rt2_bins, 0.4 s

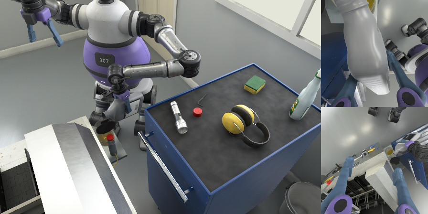R 485 -52 1259, 0 0 -100, 0 100 0, 100. L 417 197 895, -7 4 -100, -50 -87 0, 55. Camera 1166 556 1746, -67 -16 -72, -24 97 1

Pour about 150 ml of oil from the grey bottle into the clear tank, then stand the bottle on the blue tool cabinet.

0 128 128 128 128 128 128 0 127 128 129 135 139 128 137
